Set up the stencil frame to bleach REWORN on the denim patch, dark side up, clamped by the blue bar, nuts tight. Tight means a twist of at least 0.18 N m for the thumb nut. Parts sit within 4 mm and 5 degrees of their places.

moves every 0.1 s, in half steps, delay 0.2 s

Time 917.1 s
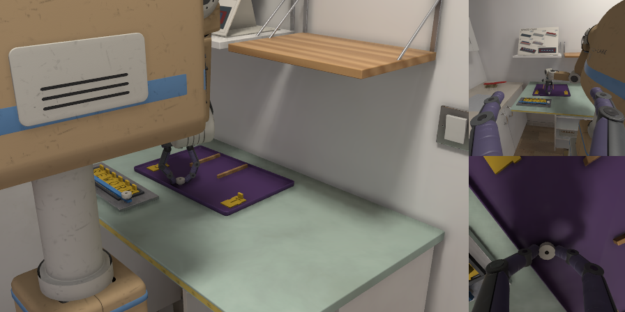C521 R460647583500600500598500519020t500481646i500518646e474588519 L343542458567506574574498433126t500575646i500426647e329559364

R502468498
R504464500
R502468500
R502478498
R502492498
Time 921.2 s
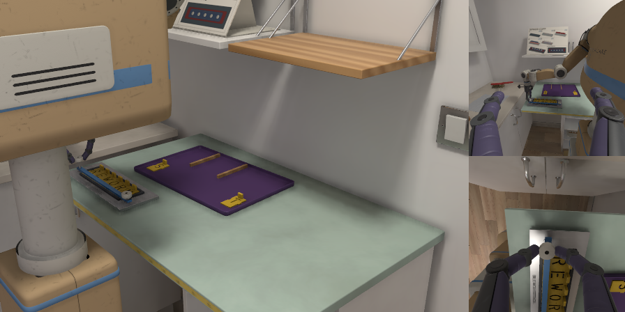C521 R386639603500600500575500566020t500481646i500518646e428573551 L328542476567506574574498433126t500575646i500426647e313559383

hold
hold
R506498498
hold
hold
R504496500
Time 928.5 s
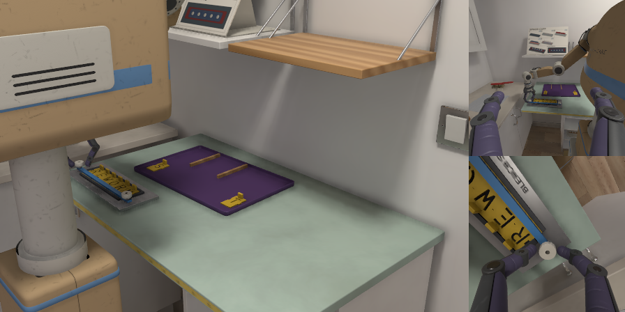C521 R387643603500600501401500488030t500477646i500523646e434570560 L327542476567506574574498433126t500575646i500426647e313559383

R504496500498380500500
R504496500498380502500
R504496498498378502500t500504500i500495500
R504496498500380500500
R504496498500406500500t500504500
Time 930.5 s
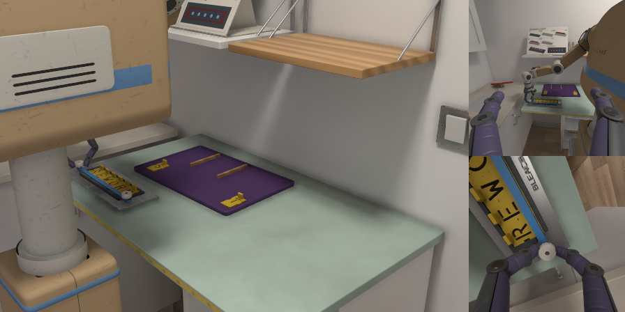C521 R387643602500600499400500503020t500482646i500518646e434569560 L327542476567506574574498433126t500575646i500426647e313559383

R504496500502618498500
R504496500502620500500
R504496500502620500500
R504496500502620498500
R504496500502622498500
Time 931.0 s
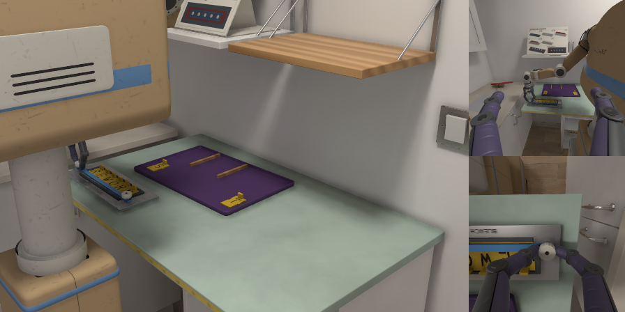C521 R387643603500600499457501590020t500482646i500518646e432574553 L327542476567506574574498433126t500575646i500426647e313559383

R504496500502620498500
R504496500502620500500
R506496500502618498500
R504496498502620498500t500510496i500488496
R504496498500622498500
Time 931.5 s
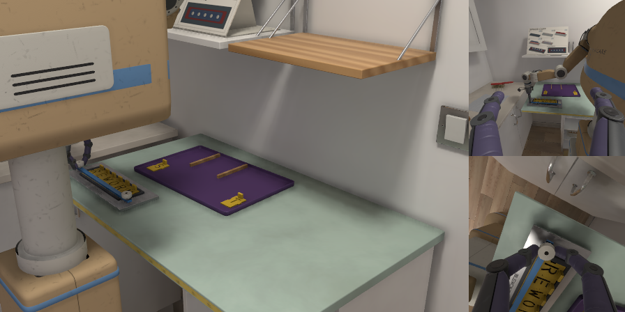C521 R387643603500600499562501578020t500481646i500517646e428573551 L327542476567506574574498433126t500575646i500426647e313559383

R504496498500622498500
R504496498500622498500
R504496498502622498500
R504496498502620498500e470468509
R504496498500618498500
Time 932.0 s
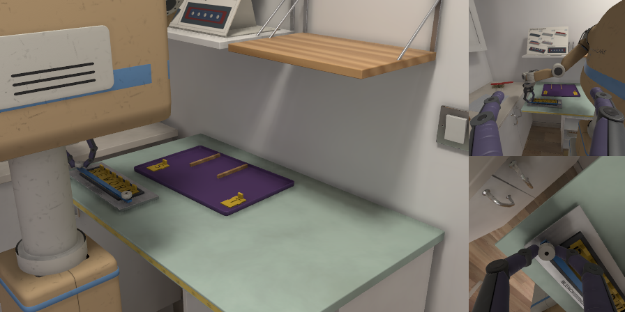C521 R387643603499600500597501477020t500481646i500518646e420567551 L327542476567506574574498433126t500575646i500426647e313559383

R504496498500622498500t500505498i500494498
R502496498500622498500t500499500i500499500
R504496498500592498500t500498500i500502500e488478512
R504496498500546500500t500496500i500504500
hold
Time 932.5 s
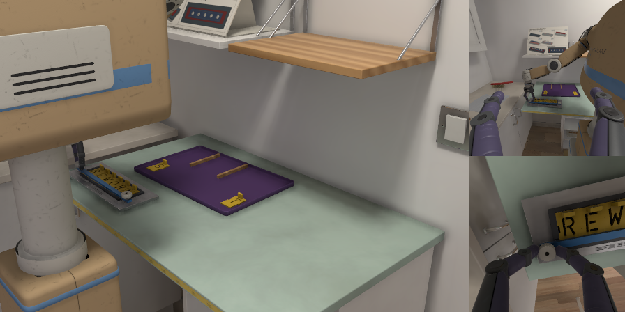C521 R387643603500600500536500407022t500480646i500519647e415560553 L327542476567506574574498433126t500575646i500426647e313559383

hold
hold
R502496500500450500500i500501500
R502494500500402500500
R504496498500382500500
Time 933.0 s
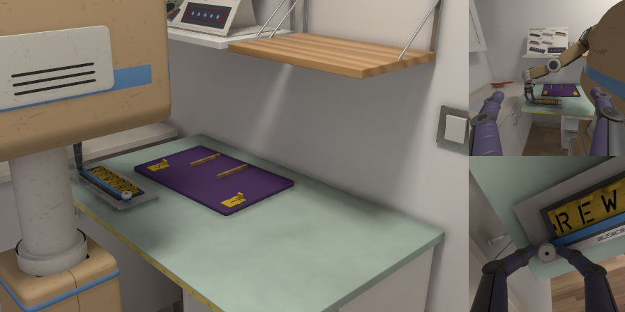C521 R387643603500600500538500408029t500477646i500523647e415560553 L327542476567506574574498433126t500575646i500426647e313559383

R506498498500380502500e524530491
R504498498500378502500t500499500
R504498498500376502500
R504498500500380502500
R504498500500378502500
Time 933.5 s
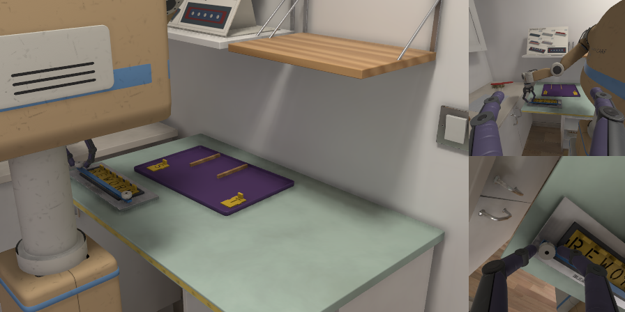C521 R387643603500600500598500481030t500476646i500523647e420566551 L327542476567506574574498433126t500575646i500426647e313559383

R504496500500378502500
R504496500498378502500
R504498500498378502500
R504498498500378502500
R504498500500380502500
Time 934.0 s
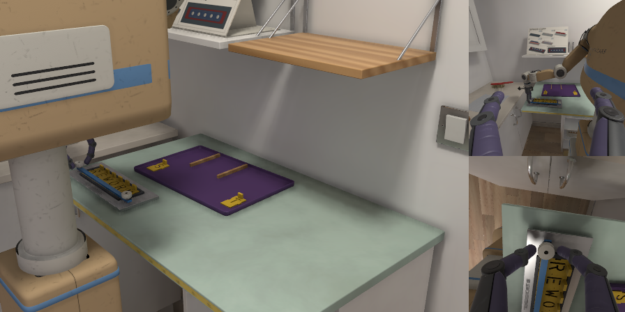C521 R387643603501600500560500580031t500476646i500523647e427572551 L327542476567506574574498433126t500575646i500426647e313559383

R504498500498378502500
R504498500498380502500
R502496498498380502500
R502498498498382502500
R502498500498378502500
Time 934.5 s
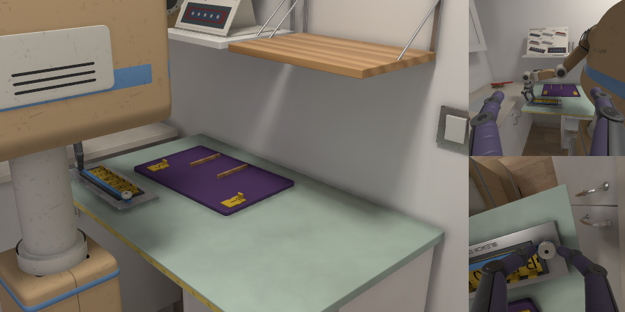C521 R387643603501600500455500589031t500476646i500523647e432574553 L327542476567506574574498433126t500575646i500426647e313559383

R502496500500380502500
R504496500500380502500e503474538
R504498498498380500500
R504496500498380500500
R504496500498380502500
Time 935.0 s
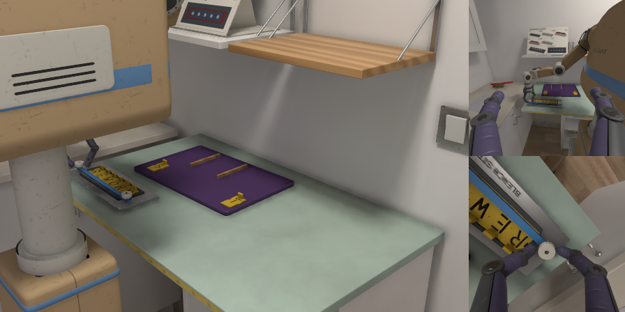C521 R387643603500600501400500499031t500476646i500523647e434570559 L327542476567506574574498433126t500575646i500426647e313559383

R504496498498380500500
R504496498498378500500
R504496500498380500500t500504500i500495500
R504496500498380500500
R504496498498386500500t500504500i500495500
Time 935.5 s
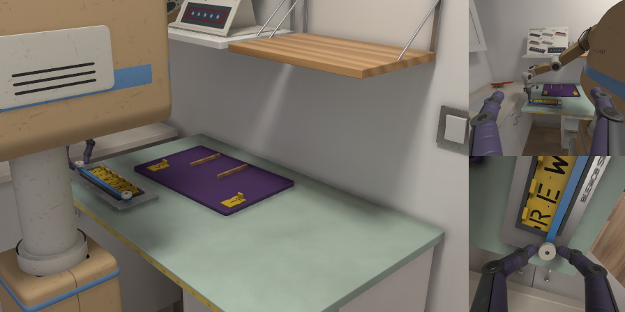C521 R387643603500600500466500406029t500477646i500522647e432560568 L327542476567506574574498433126t500575646i500426647e313559383

R504496498500428502500t500504500i500500499
R504496500500472502500t500504500i500500499
Rt500502499i500493498
Rt500505498i500487496
Rt500507497i500482495
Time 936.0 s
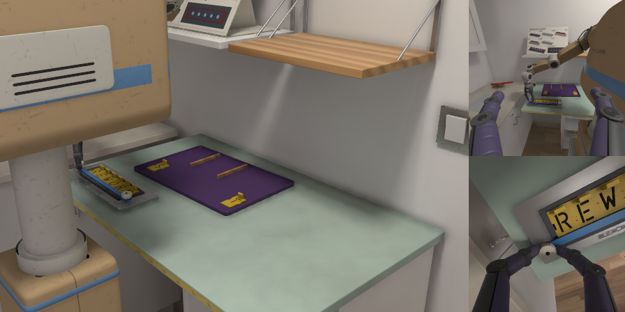C521 R387643603500600500521500402024t500481646i500521647e431557570 L327542476567506574574498433126t500575646i500426647e313559383

Ri500484495
R502496498500528500500t500505498i500489496e502508496
R502494498500574500500t500506498i500488496
R502494500500608500500t500507497i500486495
R502496500502620500500t500508497
R502496500502622500500
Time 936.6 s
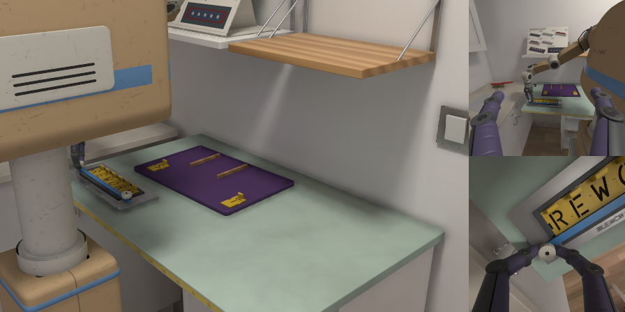C521 R387643603500600500486500401021t500481646i500519647e432560569 L327542476567506574574498433126t500575646i500426647e313559383

R502494500500624500500
R502496500500622500500e503530472
R502496500502626500500
R504496500502622500500
R504496502502624500500
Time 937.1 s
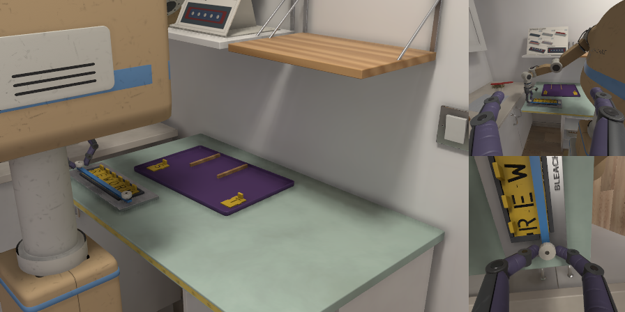C521 R387643603500600499405500468021t500481645i500519647e434568562 L327542476567506574574498433126t500575646i500426647e313559383

R504496502500622500500
R504496500500622500500
R504496500502622498500
R504496498502620498500
R502496498502620498500
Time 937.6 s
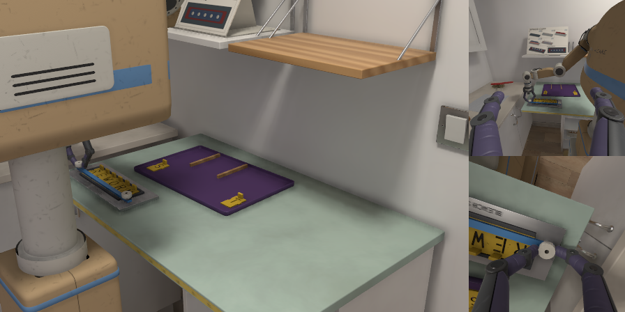C521 R387643603500600499430501572020t500481646i500518646e433573555 L327542476567506574574498433126t500575646i500426647e313559383

R502496498502622500500
R502496498502620500500
R502496498500622498500
R502496500500620498500
R502496500502622498500t500510497
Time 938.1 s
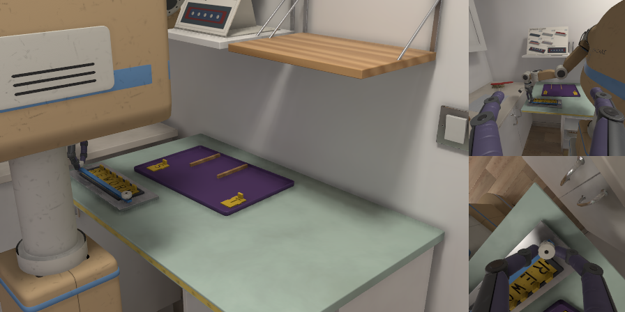C521 R387643603499600500533501595020t500481646i500517646e429574551 L328542476567506574574498433126t500575646i500426647e313559383

R502496500502620498500
R502496500502622498500
R502496500500622498500
R504496502500620498500
R504496502500622498500
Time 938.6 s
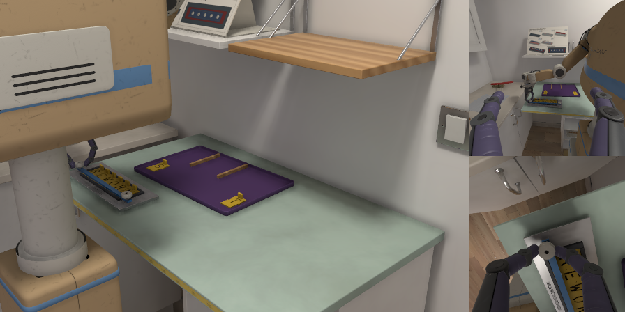C521 R387643603500600500597500523020t500481646i500517646e424570550 L327542476567506574574498433126t500575646i500426647e313559383

R504496500502622498500e474468509
R504496500502620498500t500505498i500494498
R504496500500622498500t500499500i500499500
R504496500500594498500t500497500i500502500
R502496498500548500500t500495500i500504500
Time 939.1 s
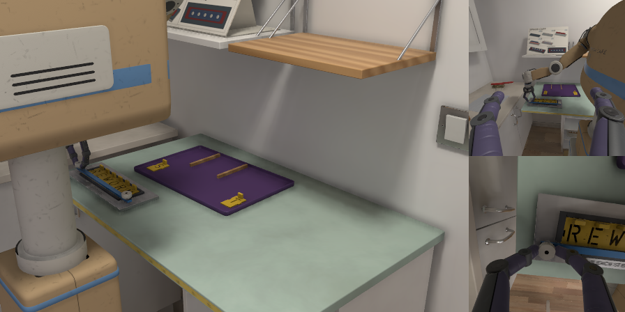C521 R387643603500600500555500416020t500481646i500518646e415561553 L327542476567506574574498433126t500575646i500426647e313559383

R502498498500512500500
Rt500498500
R504496498
R504496498500472500500i500501500
R504496498500426500500e510518492
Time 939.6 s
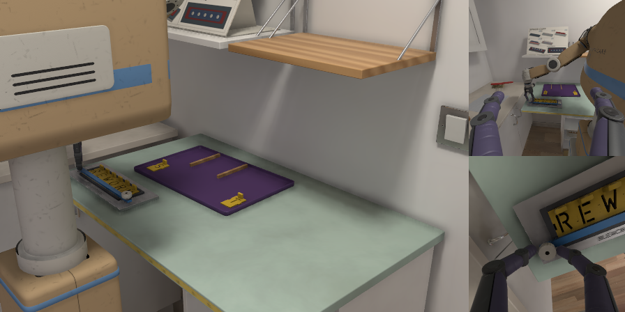C521 R387643603500600500525500403029t500477646i500522647e415559554 L327542476567506574574498433126t500575646i500426647e313559383

R504496498500390500500
R504496498500380502500
R504498500500380502500
R504498498500378502500
R504498498500378502500e532532495
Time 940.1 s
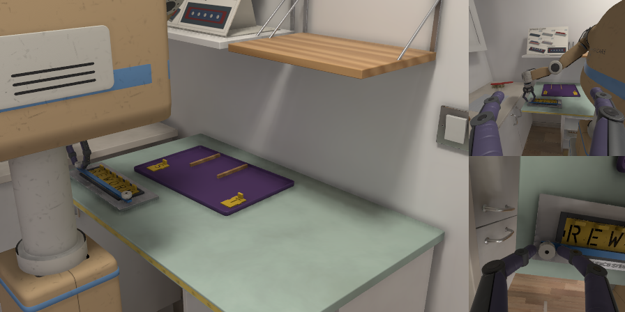C521 R387643603500600500587500450030t500476646i500523647e419565551 L327542476567506574574498433126t500575646i500426647e313559383

R504498500500378502500
R506498500500378502500
R504498500498380502500
R504498500498378502500
R502498498500382502500
